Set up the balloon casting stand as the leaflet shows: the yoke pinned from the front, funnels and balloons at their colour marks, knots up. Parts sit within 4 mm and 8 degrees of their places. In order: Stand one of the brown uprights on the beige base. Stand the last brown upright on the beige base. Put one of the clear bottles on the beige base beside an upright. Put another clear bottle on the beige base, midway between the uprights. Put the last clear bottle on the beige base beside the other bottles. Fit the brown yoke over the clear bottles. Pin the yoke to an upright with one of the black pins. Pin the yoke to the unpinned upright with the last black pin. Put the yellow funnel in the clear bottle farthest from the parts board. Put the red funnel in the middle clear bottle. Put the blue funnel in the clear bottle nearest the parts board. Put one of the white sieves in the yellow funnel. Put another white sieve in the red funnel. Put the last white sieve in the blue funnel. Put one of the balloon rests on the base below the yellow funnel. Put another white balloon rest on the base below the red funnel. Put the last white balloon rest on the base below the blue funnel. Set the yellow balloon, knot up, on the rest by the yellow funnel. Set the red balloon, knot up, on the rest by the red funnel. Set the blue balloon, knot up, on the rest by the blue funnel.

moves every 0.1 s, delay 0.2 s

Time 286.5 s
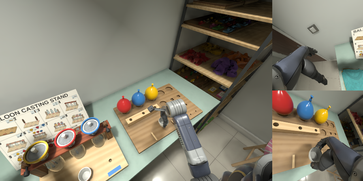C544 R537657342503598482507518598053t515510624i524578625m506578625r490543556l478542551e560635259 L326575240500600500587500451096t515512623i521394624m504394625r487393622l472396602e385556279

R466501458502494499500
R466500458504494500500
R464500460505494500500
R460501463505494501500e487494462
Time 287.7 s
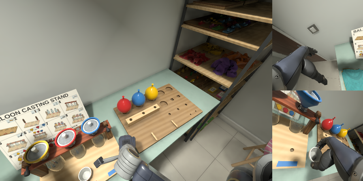C544 R482659304501600500483500599053t515510624i524578625m506578625r490543556l478542551e556636253 L326575241501600500587500451096t515512623i521394624m504394625r487393622l472396602e386556280

R472502493500498501500
R470503493500498501500
R475504494500498500500
R483505496
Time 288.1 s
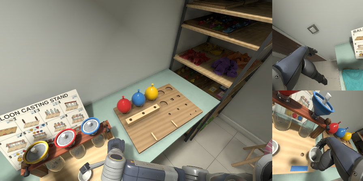C544 R470661301500600500481500598053t515510624i524578625m506578625r490543556l478542551e551632273 L326575240500600500587500451096t515512623i521394624m504394625r487393622l472396602e385556280

R492506498500499501500
R499507499
R502507499
R501505499
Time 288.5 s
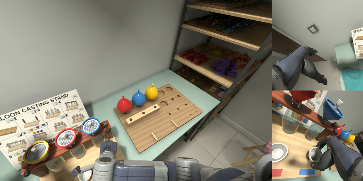C544 R465664300500600500479500598053t515510624i524578625m506578625r490543556l478542551e548631276 L326575241501600500587500451096t515512623i521394624m504394625r487393622l472396602e386556280

hold
hold
hold
hold
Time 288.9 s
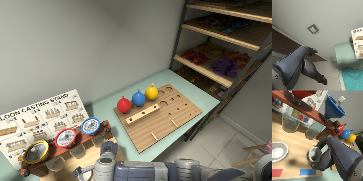C544 R465665301500600500479500598053t515510624i524578625m506578625r490543556l478542551e548631275 L326575241501600500587500451096t515512623i521394624m504394625r487393622l472396602e386556280

hold
R502505499501500500500
R503511498
R503512498501500500500
R502509499
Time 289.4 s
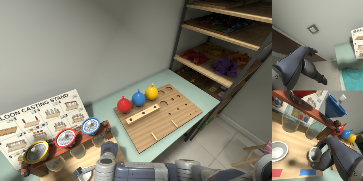C544 R465668300500600501479499598053t515510624i524578625m506578625r490543556l478542551e549632274 L326575241501600500587500451096t515512623i521394624m504394625r487393622l472396602e386556280

R501505500
Re501499503
hold
hold
